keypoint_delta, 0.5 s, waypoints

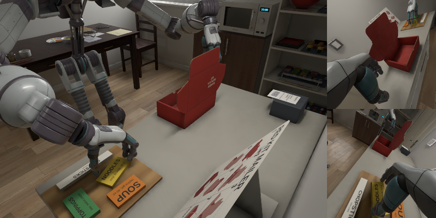R -168 512 496, -1 100 1, 78 0 63, 84, tips 22 2 154, 30 106 155, 6 108 154. L 218 410 1059, 0 100 1, -23 -1 97, 61, tips 21 -18 153, 30 -99 154, 6 -99 154. Base. Camera 565, -1 54 84, 100 2 0

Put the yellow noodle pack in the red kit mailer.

R501500502504500542500500458t500512499i500493500m500494500 L499499499500500505502501496t500500500i500500500m500500500 B500500500
